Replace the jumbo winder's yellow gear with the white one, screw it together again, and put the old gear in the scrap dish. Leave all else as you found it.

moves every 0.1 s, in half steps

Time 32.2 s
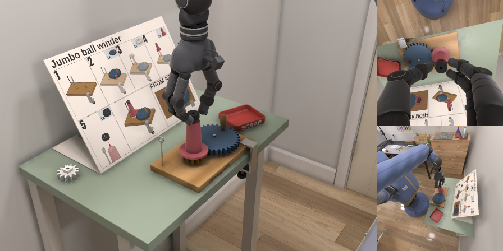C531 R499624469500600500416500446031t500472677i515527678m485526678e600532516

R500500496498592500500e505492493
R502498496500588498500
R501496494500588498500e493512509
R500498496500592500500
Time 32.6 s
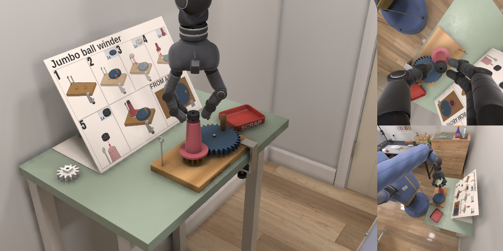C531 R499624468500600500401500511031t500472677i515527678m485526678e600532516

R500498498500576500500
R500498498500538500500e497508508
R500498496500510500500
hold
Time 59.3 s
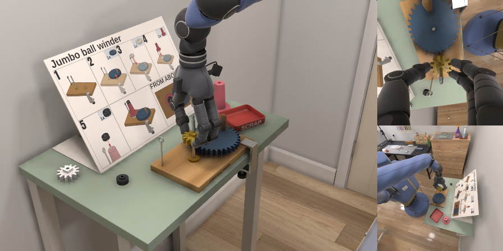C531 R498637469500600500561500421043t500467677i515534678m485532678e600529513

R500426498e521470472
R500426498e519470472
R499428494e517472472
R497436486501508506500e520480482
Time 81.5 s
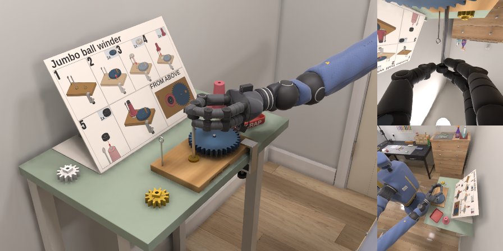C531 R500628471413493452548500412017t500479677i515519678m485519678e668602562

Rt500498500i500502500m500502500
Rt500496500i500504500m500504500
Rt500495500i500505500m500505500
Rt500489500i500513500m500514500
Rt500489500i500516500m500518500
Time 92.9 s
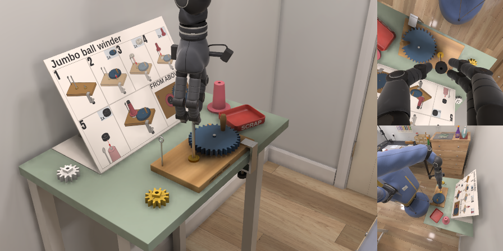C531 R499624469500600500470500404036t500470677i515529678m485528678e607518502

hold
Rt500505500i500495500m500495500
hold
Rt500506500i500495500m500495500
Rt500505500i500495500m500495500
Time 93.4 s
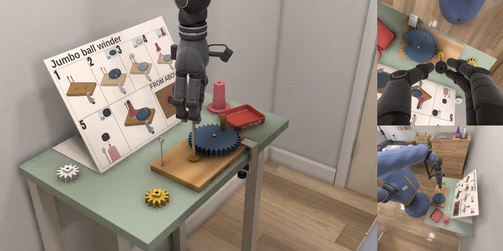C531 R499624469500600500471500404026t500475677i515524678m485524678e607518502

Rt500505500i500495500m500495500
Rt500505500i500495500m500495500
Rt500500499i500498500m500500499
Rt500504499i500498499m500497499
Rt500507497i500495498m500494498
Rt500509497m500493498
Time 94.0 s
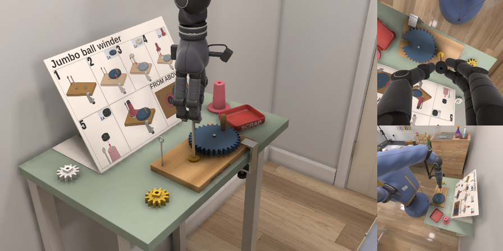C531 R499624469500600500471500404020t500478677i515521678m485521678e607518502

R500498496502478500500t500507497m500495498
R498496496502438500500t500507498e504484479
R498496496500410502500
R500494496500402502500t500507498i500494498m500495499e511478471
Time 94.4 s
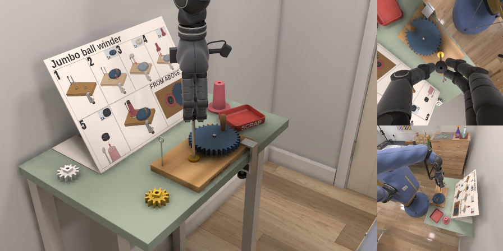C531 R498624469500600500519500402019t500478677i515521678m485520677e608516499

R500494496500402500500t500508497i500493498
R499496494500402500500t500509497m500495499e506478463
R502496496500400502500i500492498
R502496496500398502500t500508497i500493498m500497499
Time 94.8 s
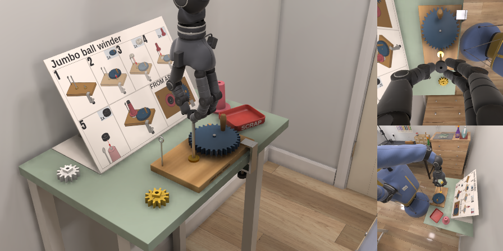C531 R498623469500600500581500441019t500478677i515520678m485519678e610511491

R500496496500396500500t500510497m500496499e506478459
R500496496502396500500
R501494492500398502500m500495498
R502496496500428502500i500493497
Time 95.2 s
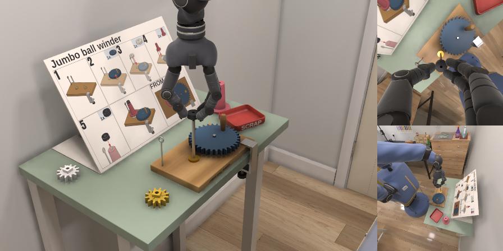C531 R498623468500600500599500512019t500478677i515522679m485518678e612506481

R502496500500468502500
hold
R500496498500500500500
hold
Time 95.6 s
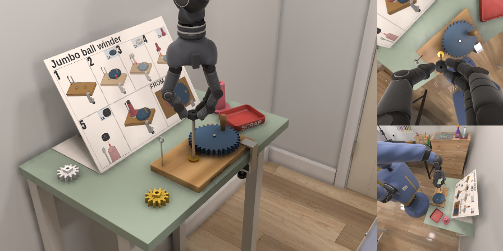C531 R498623468500600500598500519019t500478677i515521678m485519677e612505480

hold
R500498498500508500500
R500498498500518500500e493516531
R500498498500534500500e486534564
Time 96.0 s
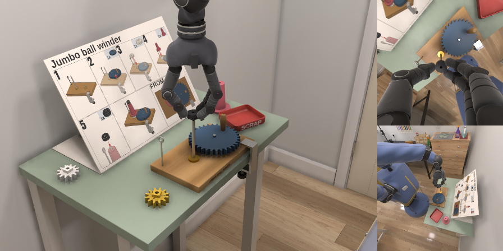C531 R498623468500600500600500509019t500478677i515520678m485519677e612507483

R500498500500552500500e483538568
R500498498500562498500
R500498498502564498500
R502498498502564500500
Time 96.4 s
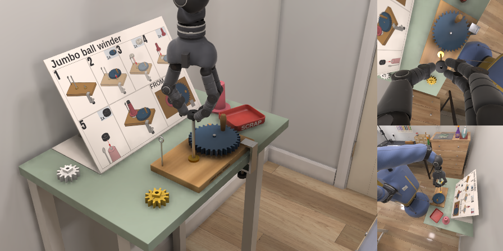C531 R498623469500600500593500464019t500479677i515520678m485520678e609513494

R502498498500566500500
R502498498500566498500e490514521
R502498498500564498500
R502498496500562500500
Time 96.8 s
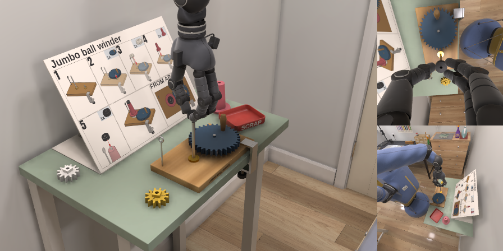C531 R498623469500600500565500424019t500478677i515520678m485520677e608516499

R502498498500562500500
R502498498500546498500e491510509
hold
R500498496
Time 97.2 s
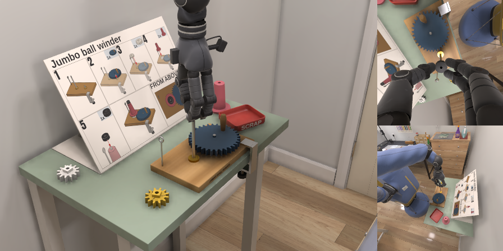C531 R498623469500600500543500410019t500479677i515520678m485520677e607518501

hold
R500498496500500500500
R500498496500530500500
R502498498500570500500
R502498498500594500500e488520525
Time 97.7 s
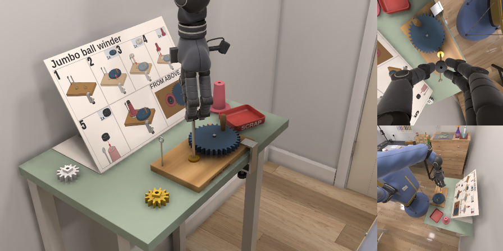C531 R498623469500600500520500402019t500479677i515520678m485520677e606520504

R502500496500600498500
R501498494500598498500
R500498496500596500500e488522523
R500498496500596500500
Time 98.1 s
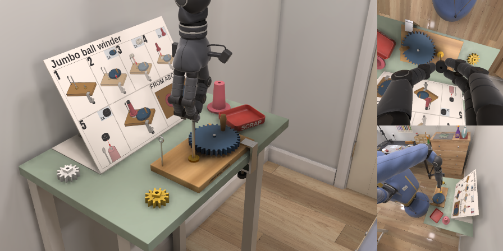C531 R499623469500600500448500415019t500479677i515520678m485520677e604524509

R499498494500596500500e486522520
R500500496500596498500
R500498496500594498500t500510496i500493498m500496499e488520519
R498498496500594500500
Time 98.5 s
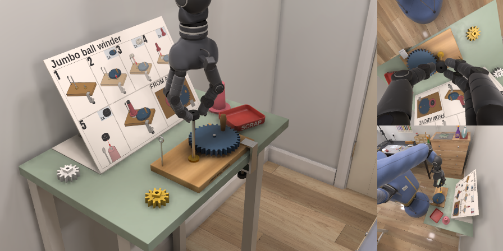C531 R499623469500600500404500471019t500479677i515520678m485520677e601528513

R498498496500596500500e490520519
R498500496500596500500
R498498496500586500500
R498498498500550500500e495512511
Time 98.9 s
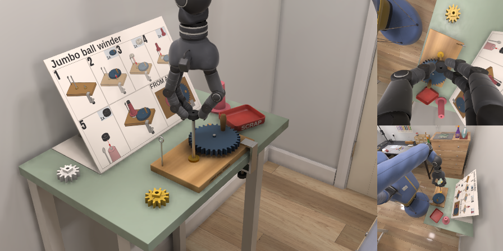C531 R499623468500600500408500539019t500478677i515520678m485519677e599533517

R498498498500516500500
hold
hold
R498498498500460500500
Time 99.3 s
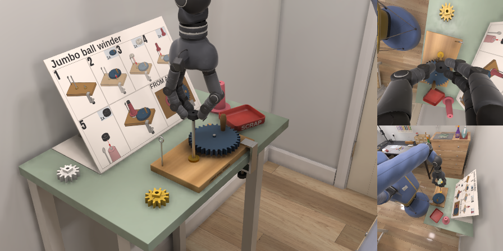C531 R499623468500600500411500546019t500478677i515520678m485519677e599533517

R498498498500418500500e509486491
R498498500500402502500
R500498500500402502500e513484487
R498498498500402500500
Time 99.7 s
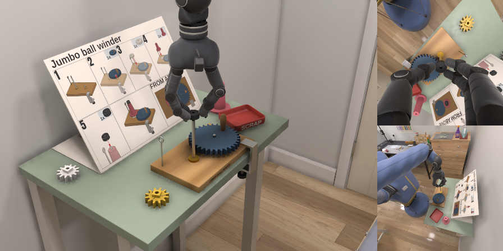C531 R499623468500600500402500483019t500478677i515520678m485519677e601529514

R498498498502402500500e510482481
R498498498500402502500
R498498498500402502500e512482483
R498498498500404500500
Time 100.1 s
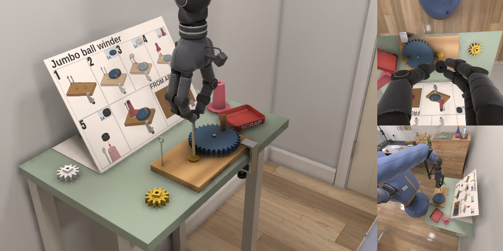C531 R499623469500600500439500421019t500478677i515520678m485519677e603525510

R498498496502404500500e510480479
R498498496500404502500
R498498496500404502500e512480477
R498498496500404500500
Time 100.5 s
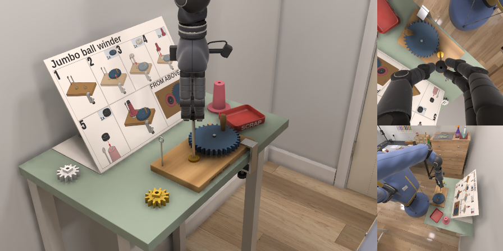C531 R498623469500600500507500400019t500478676i515520678m485519678e606521505

R498498496502402500500
R498498496500400502500e512480475
R499496494500400502500
R499496494500400502500
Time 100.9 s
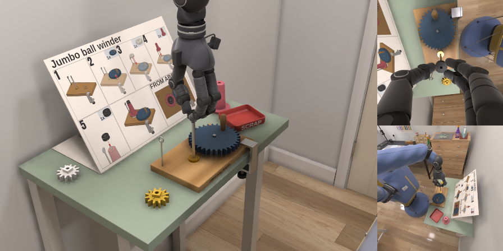C531 R498623469500600500573500432019t500478677i515520678m485520678e608516498

R500496496500400500500e509478469
R499496494500400500500
R499496494500400502500e511478465
R502496496500400502500
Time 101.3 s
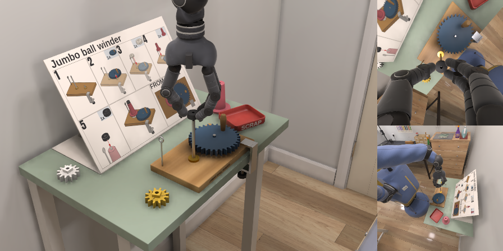C531 R498623468501600500600499501019t500479676i515521678m485520678e609511490

R502496496500400502500
R502496496500400502500e511480465
R502498496500400502500
R502496496500400500500
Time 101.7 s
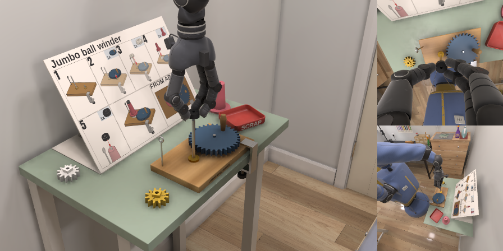C531 R498623468500600500572500570019t500479676i515521678m485520678e612506482

R502498498500412500500
R500498496500450502500
hold
Ri500493498m500496500
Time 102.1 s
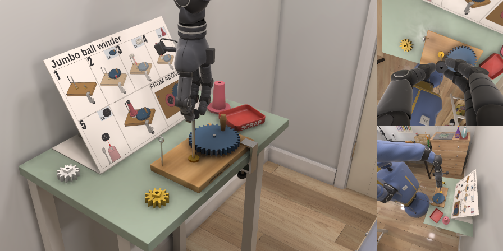C531 R498623468500600500537500593019t500479676i515521678m485520678e613504478

Rt500507498i500495499m500497500
R500492498
R500478498i500494498e503504508
R498466496500506500500e500510522
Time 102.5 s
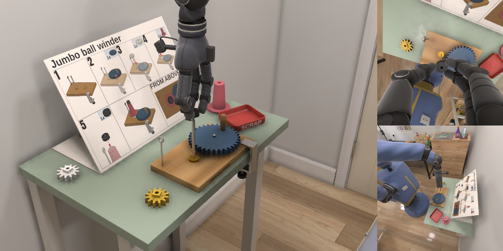C531 R498622468500600500538500593019t500479676i515522678m485521679e613504478

R489462495500522500500e490512525
R479468494500544498500t500507497i500493497m500495498e478512516
R465486489500568498500t500508497i500492497
R454506487502586498500t500509496m500494498
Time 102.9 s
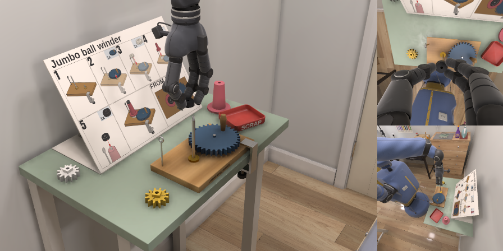C531 R494615467500600500565500576019t500479676i515521678m485521678e609507483

R452514487502594500500
R452514487500596500500
R454514487500596500500e438534524
R452514487500596500500e437532516
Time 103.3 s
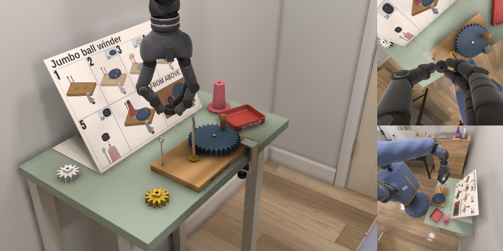C531 R483619465500600500599500514019t500480676i515521678m485521678e596514488

R452512485500596500500
R452514485500596500500
R452514487502596500500
R455516489502596500500e439538510
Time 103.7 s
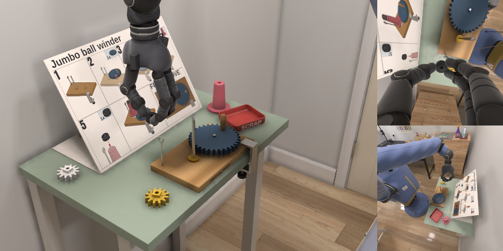C531 R473622462500600500583500444019t500480676i515521678m485521678e583522492

R456522486500596500500e441542512
R461538488500594500500e442550522
R469570493500590500500e444566540
R481598494500582500500e452566545
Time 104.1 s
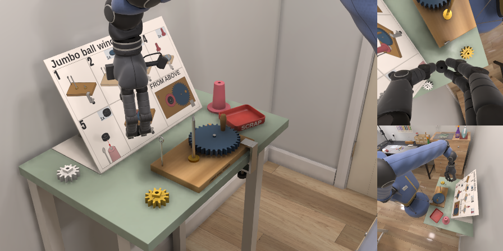C531 R464632460500600500526500403019t500480676i515521678m485521678e570533497

R494612497500568500500e465554536
R500602496500550502500e473548533
R502578496500526502500
R502552498500508500500
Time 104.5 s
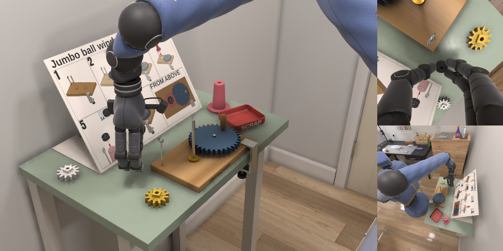C531 R463654460500600500488500401019t500480676i515521678m485521678e564543504

R500530498t500508498
R500516498t500505498i500494498m500496498
R500506498500500502500
Rt500506498m500496499
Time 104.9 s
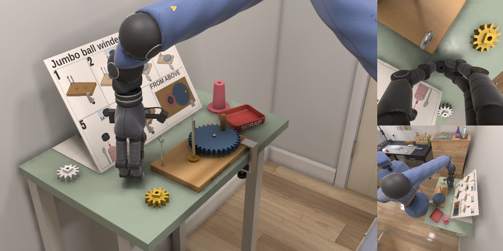C531 R463658460500600500487500401019t500479676i515521678m485520678e563546506

Rt500508497i500494498
Rt500509497i500493498m500495499
R500498498
hold
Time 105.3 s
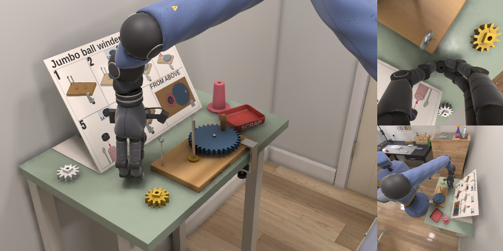C531 R463658460500600500487500401019t500479676i515521678m485520678e563546506

hold
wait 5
Rt500507498
Rt500503499i500497499m500498499
Rt500499500i500501500m500501500
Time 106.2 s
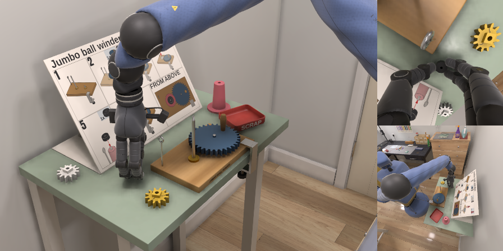C531 R463658460500600500487500401019t500479676i515521678m485520678e563546506

Rt500498500i500502500m500502500
Rt500497500i500503500m500503500
Rt500496500i500504500m500504500
Rt500489500i500511500m500511500
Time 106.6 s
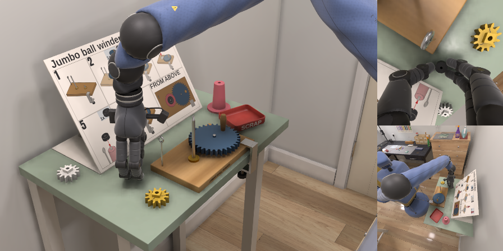C531 R463658460500600500487500401026t500475676i515524678m485523678e563546506

Rt500484500i500516500m500516500
Ri500513500
hold
Rt500497500
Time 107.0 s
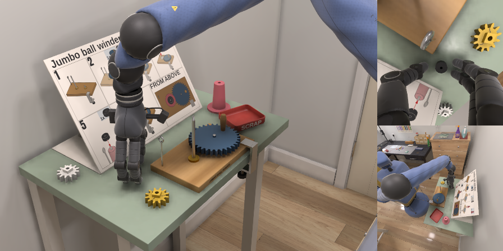C531 R463658460500600500487500401055t500460676i515538678m485538678e563546506

hold
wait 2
R500494498
R500474498
R500446496
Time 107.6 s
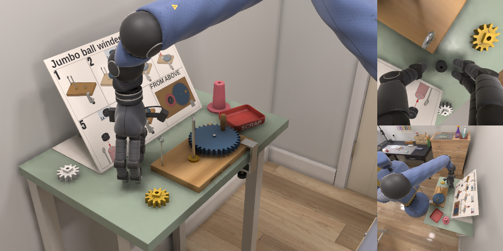C531 R463656460500600500487500401057t500459676i515539678m485539678e564545505

R491420491500514504500
R480406486501530510500e521460472
R466424477500548518500e521460474
R455454470496562522500e507488493
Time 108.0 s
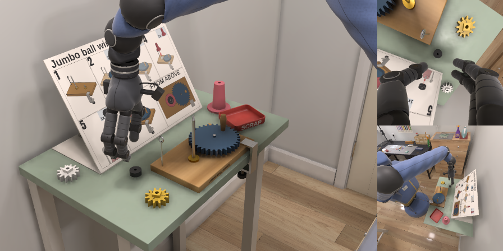C531 R459639457492600501467498406057t500459676i515539678m485539678e568537500

R447472469493572527500e496516517
R445474469489576529500e490528523
R439476472485580526500e478532516
R431482477480584520500e460536502
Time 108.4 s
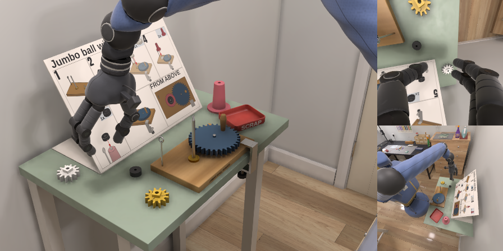C531 R446633451474597503423481439057t500459676i515539678m485539678e566541502

R427498489478584504500e441528472
R426512507478578486500e425518435
R429522517481568476500e411524417
R438524520487558473500
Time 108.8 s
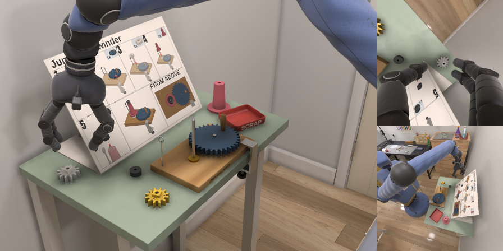C531 R431635452483599502402483496057t500459676i515539678m485539678e550545489

R448526521491552475500
R464534524496540480500e429534417
R479540526499526486500e457516434
R494526519501514494500e480504464
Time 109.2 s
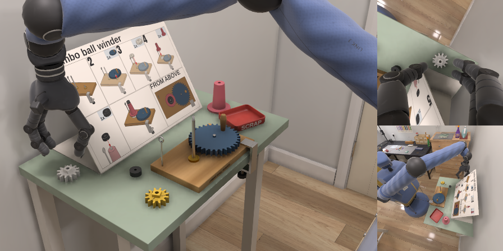C531 R422643458500600499404500527057t500459676i515539678m485539678e535552472

R501510508e495500488
Re500498498
hold
hold
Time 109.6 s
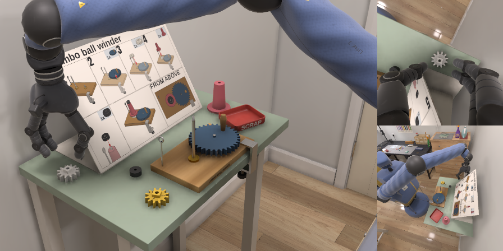C531 R422644459500600500404500529057t500459676i515539678m485539678e535551471

hold
hold
hold
R504498500
hold
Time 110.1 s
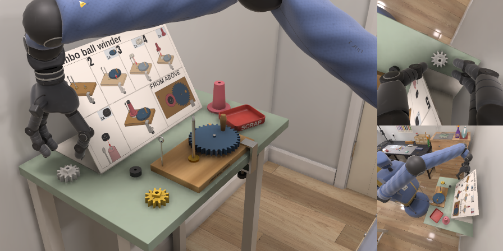C531 R423644459500600500404500529057t500459676i515539678m485539678e536551471

hold
hold
R504524496t500499500i500501500m500501500e496506502
R505552493e495512513
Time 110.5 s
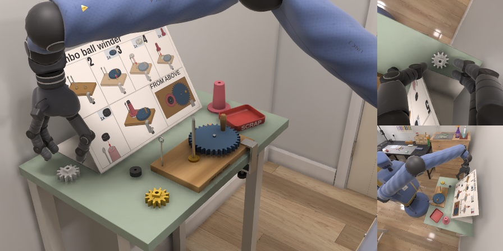C531 R423648458500600500404500529058t500459676i515539678m485540678e536551472

R504562496e490524521
R502552498t500499500e488528523
R502532498e492520517
R502512500
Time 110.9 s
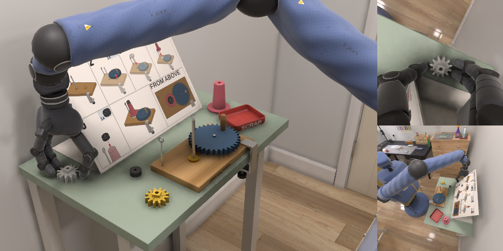C531 R423658458500600500404500529059t500458676i515540678m485540678e535555476

R502500500
hold
hold
Rt500504500i500496500m500496500
Rt500505500i500495500m500495500
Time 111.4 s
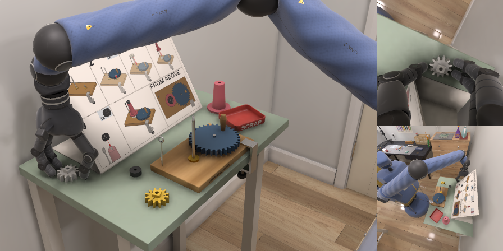C531 R423659458500600500404500529056t500460676i515538678m485539678e535555476

hold
Rt500505500i500495500m500495500
Rt500505500i500495500m500495500
Rm500495500
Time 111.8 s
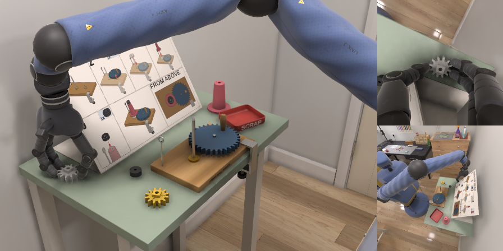C531 R423659458500600500404500529046t500465677i515533678m485533678e535555476

Rt500500501i500501500m500500501
Rt500503499i500498499m500498499
Rt500506498i500496499m500496499
Rt500508498i500494499m500494498
R502492498
